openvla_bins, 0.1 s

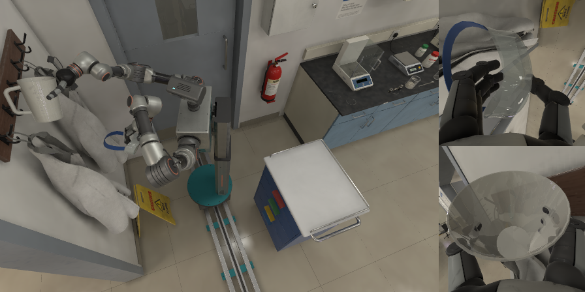R -709 -209 941, -49 72 -50, -85 -24 47, 108, tips 0 -65 145, 23 60 147, 0 60 147, -23 58 147. L -422 -23 1169, -51 69 51, 81 20 55, 36, tips 0 32 144, 23 -29 146, 0 -21 146, -23 -30 146. Base. Camera 2361, 0 -53 -85

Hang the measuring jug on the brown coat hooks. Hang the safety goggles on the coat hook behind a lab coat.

125 132 133 128 128 128 189 128 128 128 128 128 128 128 128 128 128 128 128 128 128 128 128 128 128 43 128 128 128 128 128 128 128 128 128 128 128 128 128 128 128
